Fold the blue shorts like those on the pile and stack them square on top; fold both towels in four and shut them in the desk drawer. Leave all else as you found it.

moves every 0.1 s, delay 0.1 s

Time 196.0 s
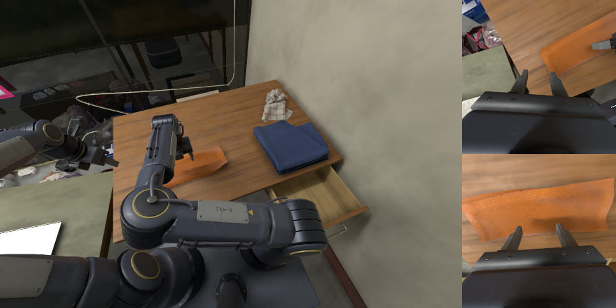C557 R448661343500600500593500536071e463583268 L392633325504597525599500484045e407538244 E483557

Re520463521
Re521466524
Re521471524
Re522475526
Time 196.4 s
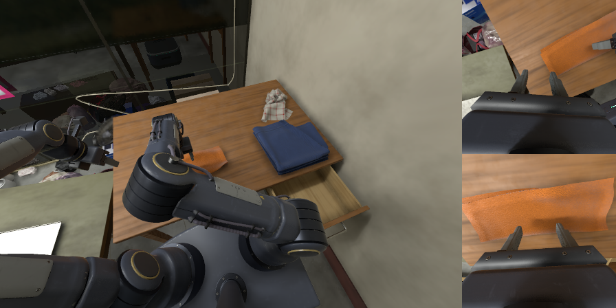C557 R448661343500600500593500536071e472567277 L392634325504597526599500484045e406538244 E483557

Re523479527
Re523483527
Re522486528
Re522488528
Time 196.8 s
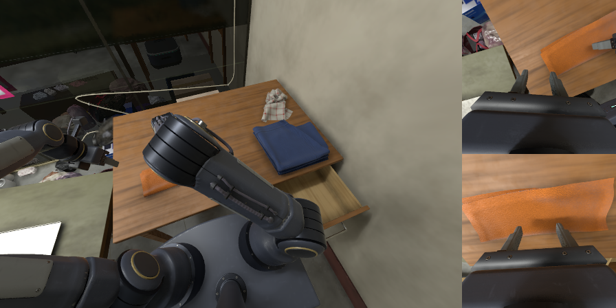C557 R448661343500600500593500536071e482557288 L392633325504597525599500484045e407538244 E483557

Re521491528
Re521494528
Re521497527
Re514500518
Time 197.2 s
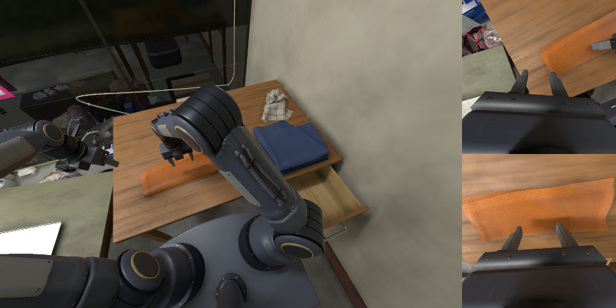C557 R448661343500600500593500536071e491553300 L392634325504597525599500484045e406538244 E483557

hold
R501499499
hold
hold
hold
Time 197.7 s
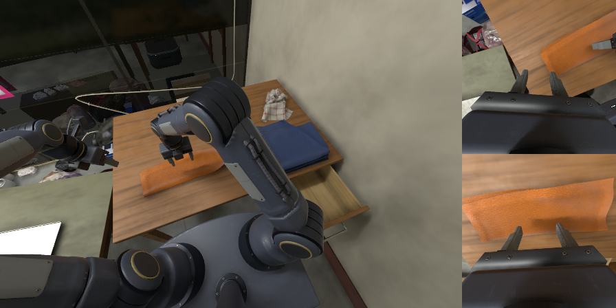C557 R448661343500600500593500536071e495552304 L392633325504597525599500484045e407538244 E483557

R502501499499500500500
R503504497499499499500e502503509
R503507494498499497500e505505516
R504510493497499497500e507508521
R504510494497499497500e510510525
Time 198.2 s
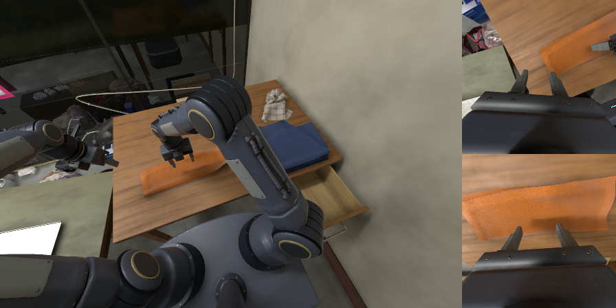C557 R449663341502600498593498537071e496553308 L392634325504597526599500484045e406538244 E483557

R503508495498499498500e514512528
R500505498500499499500e517513529
R497502501e518514529
R495498505501500502500e518514527
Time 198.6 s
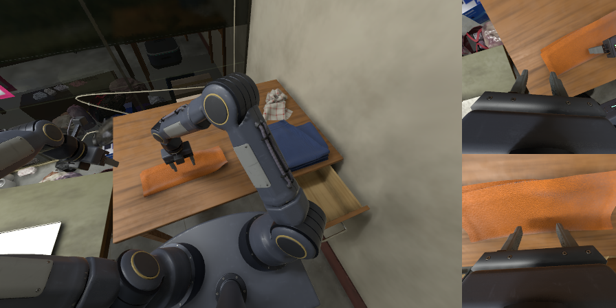C557 R449667340506600496592496538071e502558319 L392634325504597525599500484045e406538244 E483557

R495496507502501504500e518512523
R495495507503502504500e516510518
R496495507503502503500e512509514
R498496505e507506509
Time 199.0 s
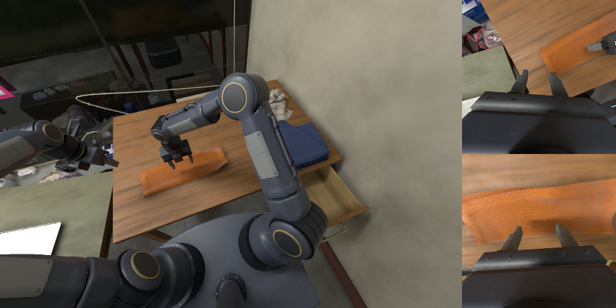C557 R447665342502600499593499537071e509563329 L392634325504597525599500484045e406538244 E483557

R500498502500500501500e503503504
R500499500e501501501
Re500501500
hold
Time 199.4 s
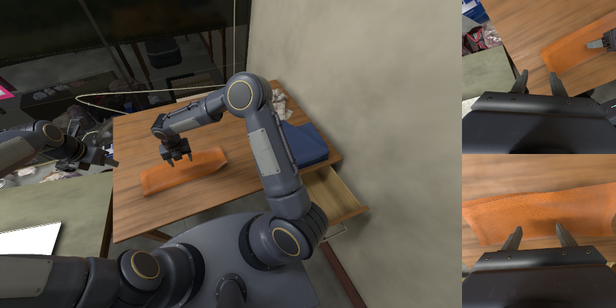C557 R446665344500600500593500536071e511564331 L392634325504597525599500484045e406538244 E483557

hold
R501501499
R501504499
R501509500
R501513500
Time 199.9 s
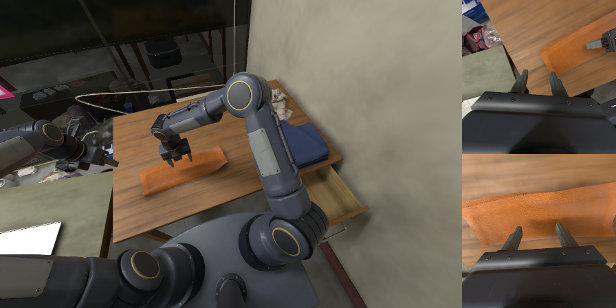C557 R446665344500600500593500536071e511565331 L392633325504597525599500484045e406538244 E483557

R502515500
R501515499
R501515499
R501513500
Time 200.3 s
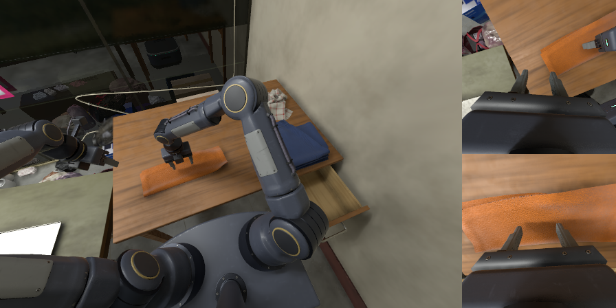C557 R446672344500600500593500536071e509568332 L392633325504597525599500484045e406538244 E483557

R501511500
R501509500
R501508499
R501507499
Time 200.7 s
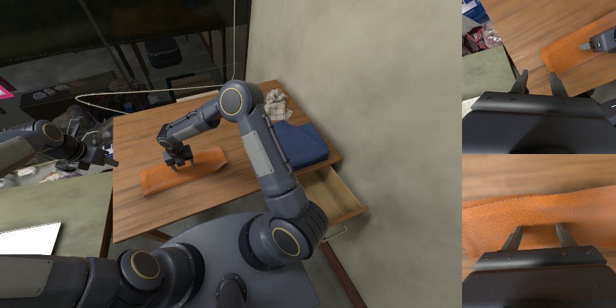C557 R446677344500600500593500536071e507571333 L392633325504597525599500484045e406538244 E483557

R501505499500500500497
R501503499500500500496
R501503499500500500509
hold
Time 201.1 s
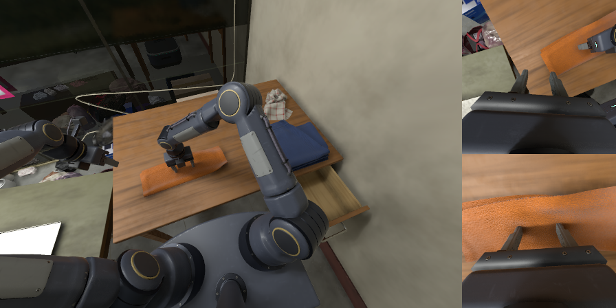C557 R446679344500600500593500536071e506572333 L392633325504597525599500484045e406538244 E483557

hold
hold
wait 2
R502503499500500500497
hold
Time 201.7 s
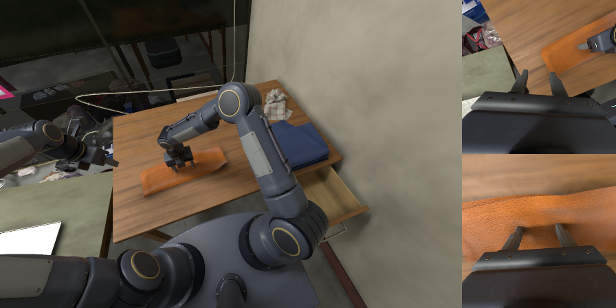C557 R445679344500600500593500536069e506572333 L392633325504597525599500484045e406538244 E483557

hold
hold
R502503499500500500490
R502502499500500500490
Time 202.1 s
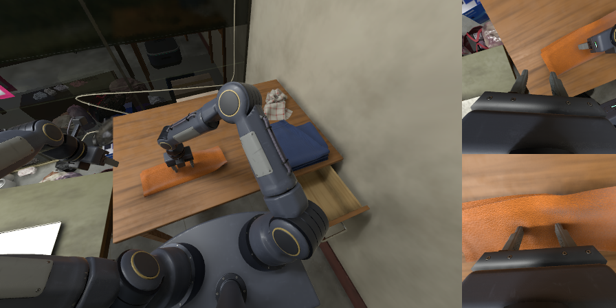C557 R445679344500600500593500536067e506572333 L392633325504597525599500484045e406538244 E483557

R502502499500500500504
hold
R502503499500500500490
hold
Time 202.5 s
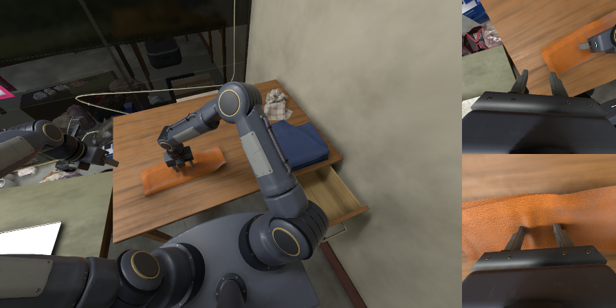C557 R445679344500600500593500536061e506572333 L392633325504597525599500484045e406538244 E483557

hold
hold
hold
hold
R501502499500500500490
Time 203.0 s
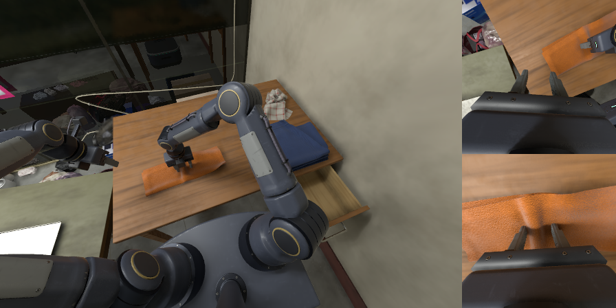C557 R446679344500600500593500536051e506571333 L392633325504597525599500484045e406538244 E483557

hold
R502503499500500500497
hold
R502502499500500500490
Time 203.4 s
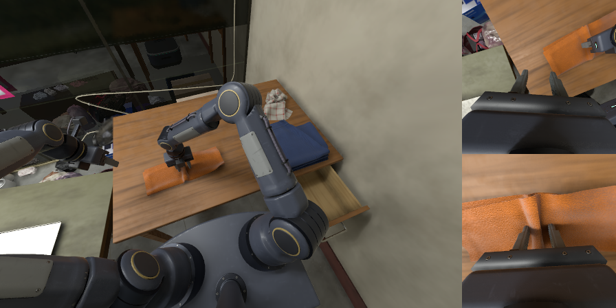C557 R445679344500600500593500536039e506571333 L392633325504597525599500484045e406538244 E483557

hold
hold
hold
R501502499499500500490
R501502499499500500490
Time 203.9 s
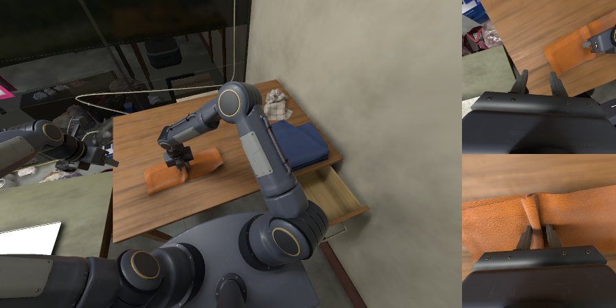C557 R446679344500600500593500536023e506571333 L392633325504597525599500484045e406538244 E483557

R502502499500500500496
hold
R502502499500500500491
hold
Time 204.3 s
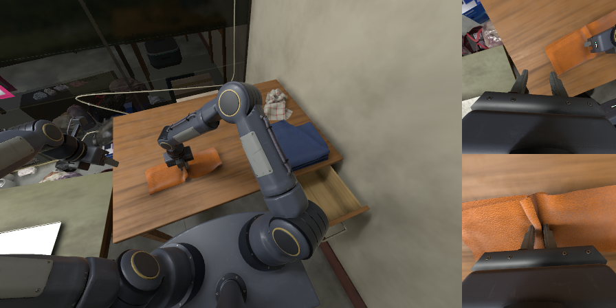C557 R446679344500600500593500536012e506571333 L392633325504597525599500484045e406538244 E483557

hold
hold
R502503499500500500494
hold
hold
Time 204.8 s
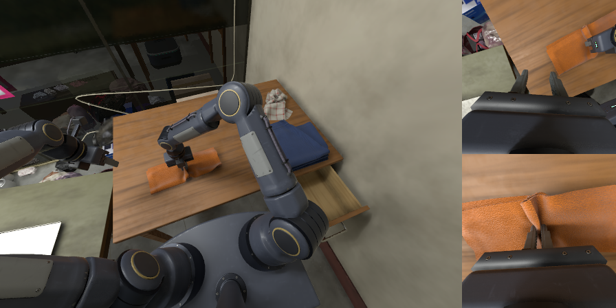C557 R445679344500600500593500536009e506571333 L392633325504597525599500484045e406538244 E483557

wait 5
R502500500
R502496500
R502491499
R502486499
R501482499
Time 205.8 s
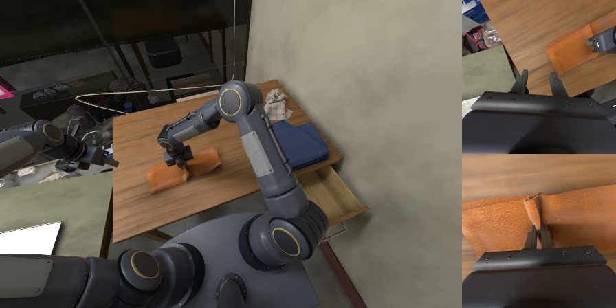C557 R446677344500600500593500536009e507570333 L392633325504597525599500484045e406538244 E483557

R501479499e508492499
R502476499
R503477500
R502477499
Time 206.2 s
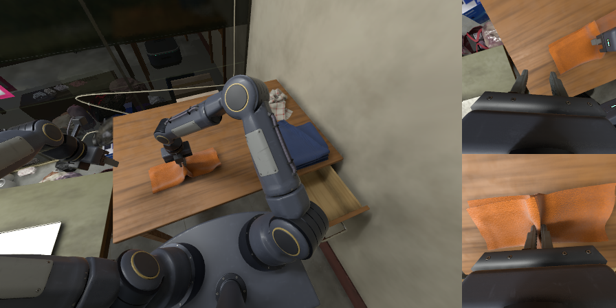C557 R446669344500600500593500536009e510566332 L392633325504597525599500484045e406538244 E483557

R501478499
R502477499
R504477499
R506475498499500501500
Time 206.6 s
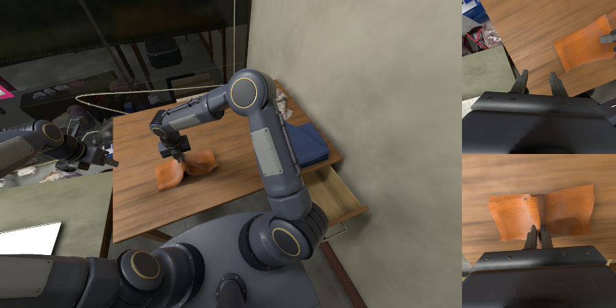C557 R446659344500600500593500536009e513561330 L392633325504597525599500484045e406538244 E483557

R507473497
R508472498499500502500
R508471497
R509472497499500502500
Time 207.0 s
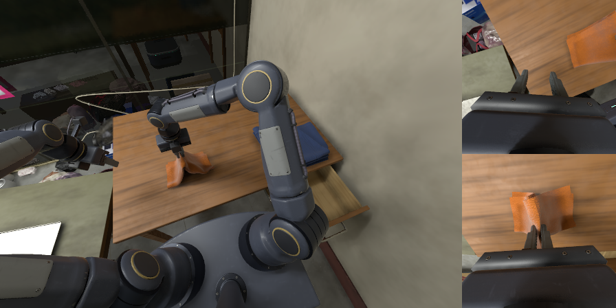C557 R449648343498600499593502536009e519556327 L392633325504597525599500484045e406538244 E483557

R509473496499500503500e519490496
R509474497
R509477497499500502500
R507480497499500502500
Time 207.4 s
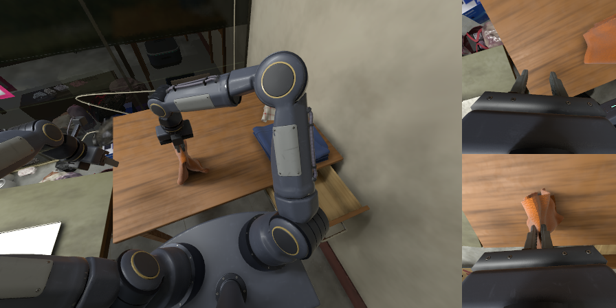C557 R452636342495600498593505536008e526550324 L391633325504597525599500484045e406538244 E483557

R507483498499500502500
R505487498
R504492499
R502496499500500501500
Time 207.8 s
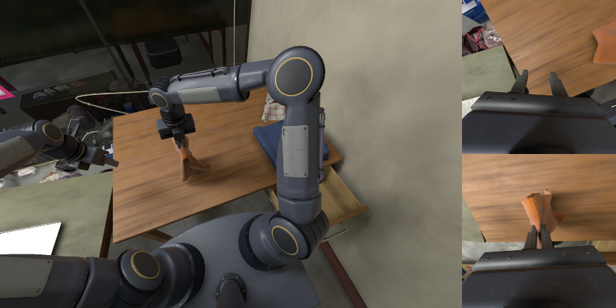C557 R455629341493600497593508536008e531547322 L391633325504597525599500484045e406538244 E483557

hold
hold
hold
hold
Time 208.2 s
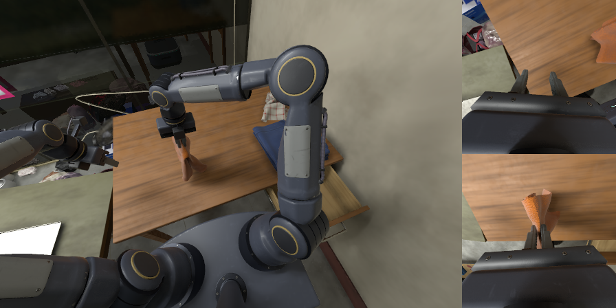C557 R455628341492600497593508536008e532547322 L392633325504597525599500484045e406538244 E483557

R501499499
hold
hold
hold
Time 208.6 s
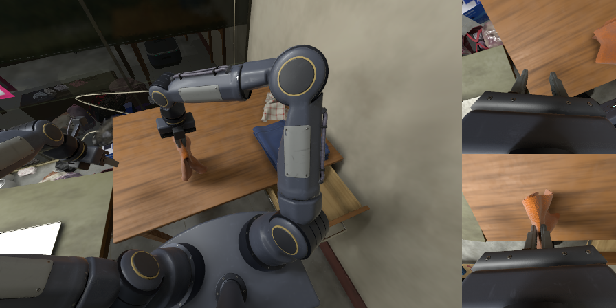C557 R455628341492600497593508536008e532547322 L392633325504597525599500484045e406538244 E483557

hold
hold
hold
hold
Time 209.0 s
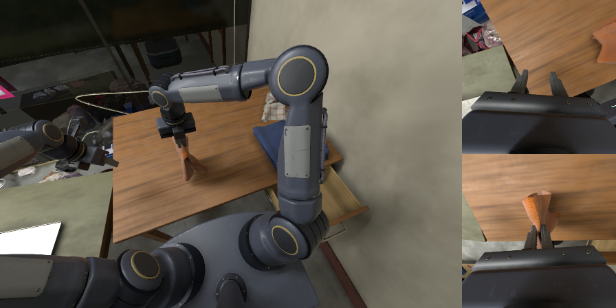C557 R455628341492600497593508536008e532547322 L392633325504597525599500484045e406538244 E483557

hold
hold
hold
hold
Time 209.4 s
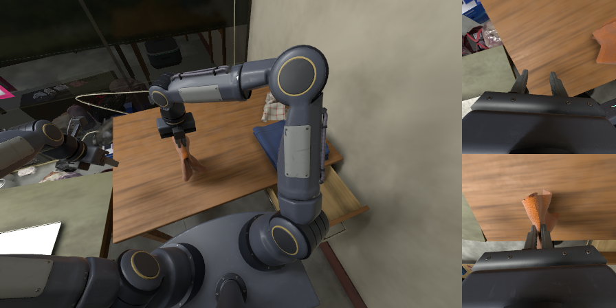C557 R455628341492600497593508536008e532547322 L392633325504597525599500484045e406538244 E483557

hold
hold
hold
hold
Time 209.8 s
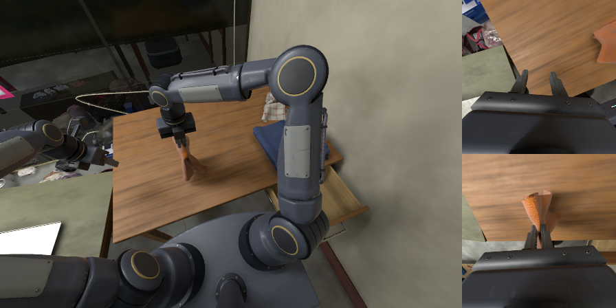C557 R455628341492600497593508536008e532547322 L392633325504597525599500484045e406538244 E483557

hold
hold
hold
hold
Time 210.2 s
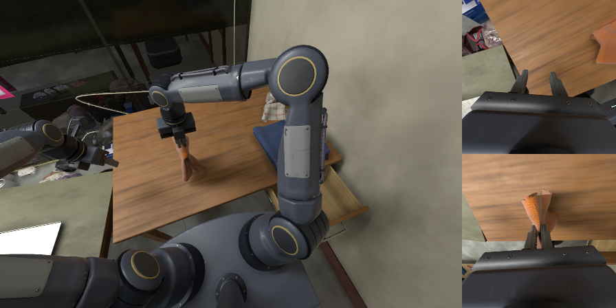C557 R455628341492600497593508536008e532547322 L392633325504597525599500484045e406538244 E483557

hold
hold
hold
hold
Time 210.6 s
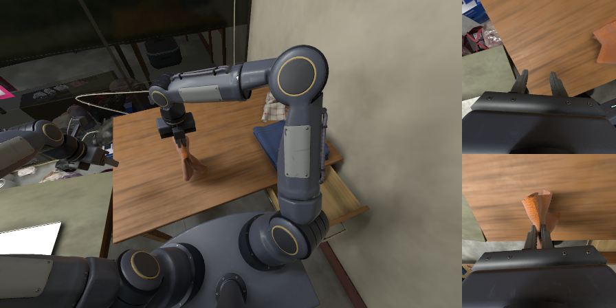C557 R455628341492600497593508536008e532547322 L392633325504597525599500484045e406538244 E483557

hold
hold
hold
hold
R505498499
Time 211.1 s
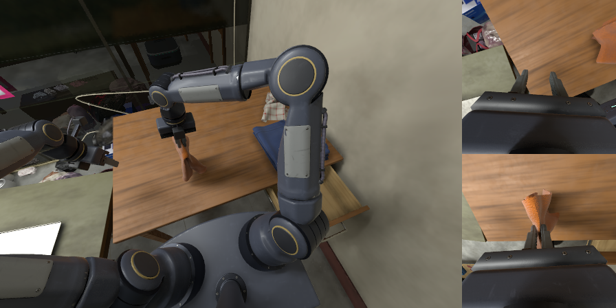C557 R455628341492600497593508536008e532547322 L392633325504597525599500484045e406538244 E483557

R510497499
R517495498
R524493497
R531492497
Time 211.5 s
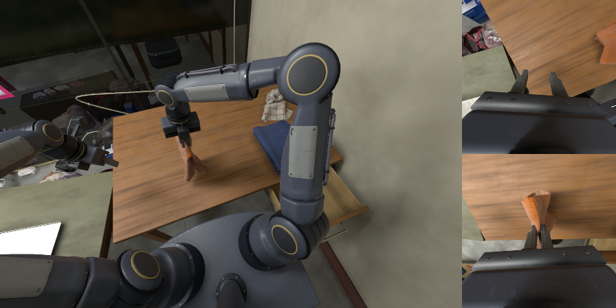C557 R460627341492600497593508536008e535546320 L392633325504597525599500484045e406538244 E483557

R537491496
R542491496
R546490495
R549490495
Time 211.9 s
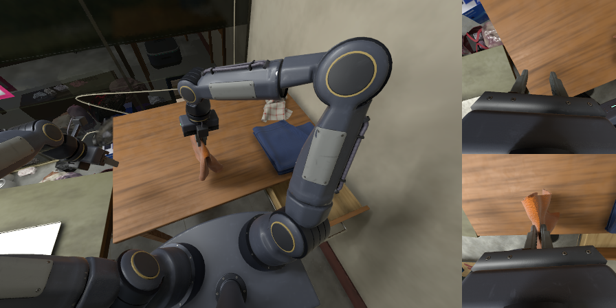C557 R476624340492600497593509536008e548541314 L391633325504597525599500484045e406538244 E483557

R551490494
R552491494
R552492494
R551494493
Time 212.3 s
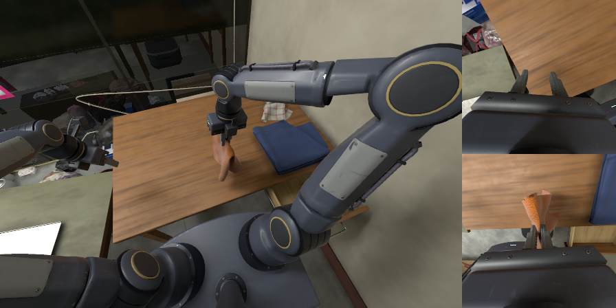C557 R498620338492600497593509536008e562536299 L391633325504597525599500484045e406538244 E483557

R549496493
R547497492
R546499491
R548500489500500499500
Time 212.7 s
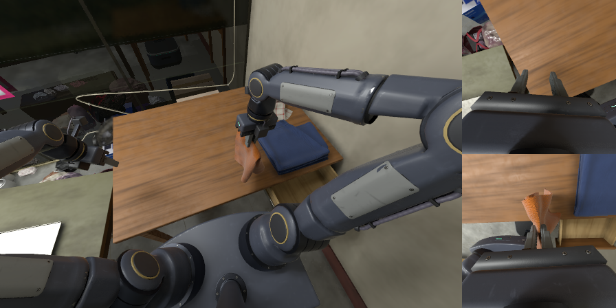C557 R519618335492600497593509536008e569533281 L391633325504597525599500484045e406538244 E483557

R550500486
R552501485500500498500
R553501484501500497500
R552502485501500497500
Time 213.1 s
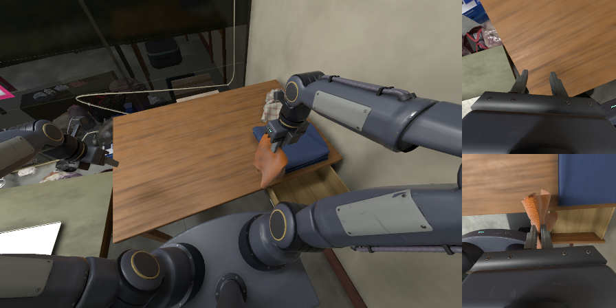C557 R541619330494600497593507536008e570532264 L391633325504597525599500484045e406538244 E483557

R551502485501500497500e489500474
R551502487501500497500
R549503489501500497500
R548504492501500496500
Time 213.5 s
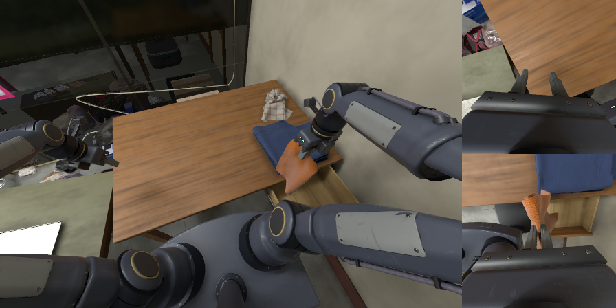C557 R563620324497600499593503536008e566533252 L391634325504597525599500484045e406538244 E483557

R547505494501500495500
R546508496501500495500
R547511498502500495500
R548514499502500494500
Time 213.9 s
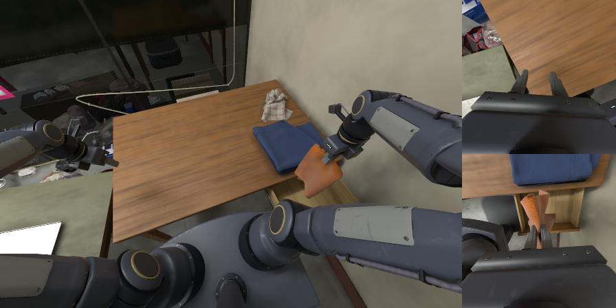C557 R583623322502600501593498536008e564532252 L391634325504597525599500484045e406538244 E483557

R548517499503500493500
R545519500503500492500
R540520500503500493500
R537521501502500493500
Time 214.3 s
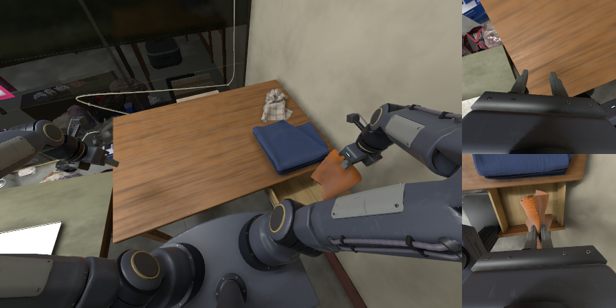C557 R602631321511599504593488536008e564531259 L391634325504597525599500484045e406538244 E483557

R532521501502500494500
R523521502502500495500
R516521502502500496500
R511522502502500496500
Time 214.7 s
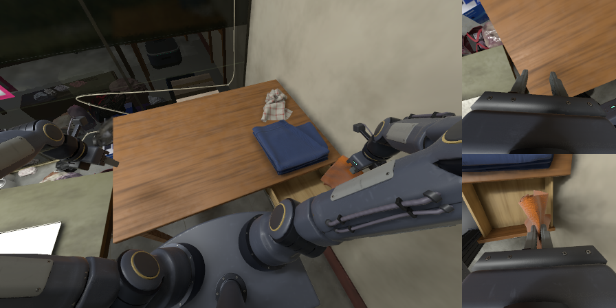C557 R614641322518598507592481535008e567531270 L391634325504597525599500484045e406538244 E483557

R510523501
R508525502501500497500
R507527501501500497500
R506526500501500497500
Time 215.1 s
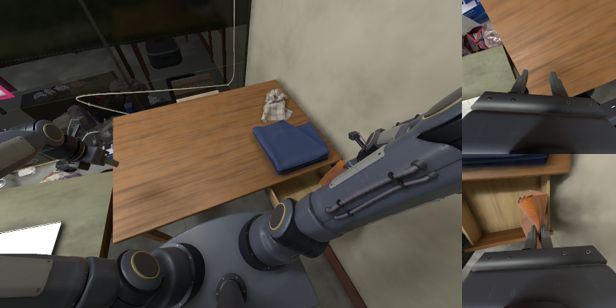C557 R618651323522597508591476535008e571533281 L391634325504597525599500484045e406538244 E483557

R506525501
R505522501501500498500
R504517500
R502511499501500499500
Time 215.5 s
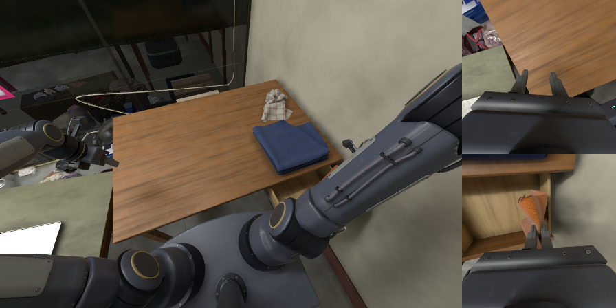C557 R620662324525596509590474535008e575538292 L391634325504597525599500484045e406538244 E483557

R501507500
R501503499
R501500499501500499500
hold
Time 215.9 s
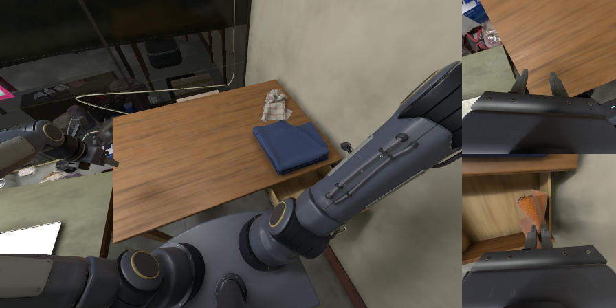C557 R621665324525596509590473535008e577540295 L391634325504597525599500484045e406538244 E483557

hold
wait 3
R499500498
hold
hold
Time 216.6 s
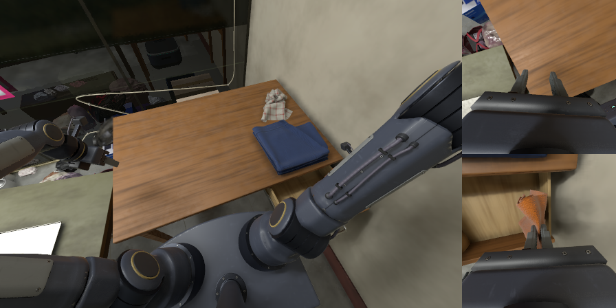C557 R621665324525596510590473534008e576539295 L391634325504597525599500484045e406538244 E483557

hold
hold
hold
hold
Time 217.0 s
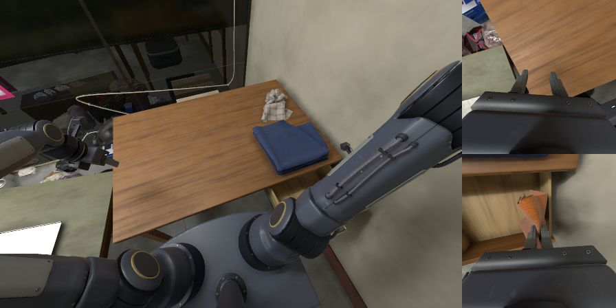C557 R621665324525596510590473534008e576539295 L391634325504597525599500484045e406538244 E483557

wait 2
R498500499
R496501498
R493503496
R491505495
R488507494
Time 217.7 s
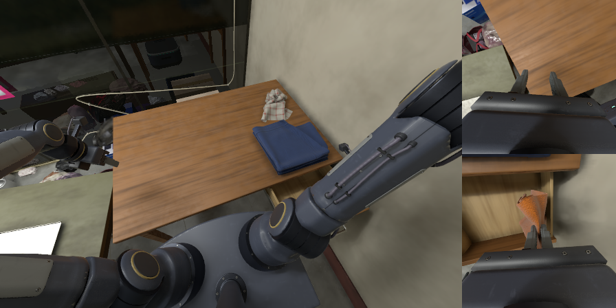C557 R619666323526596510590473534008e576539296 L391634325504597525599500484045e406538244 E483557

R487507495
R487507494
R486508493
R485510493
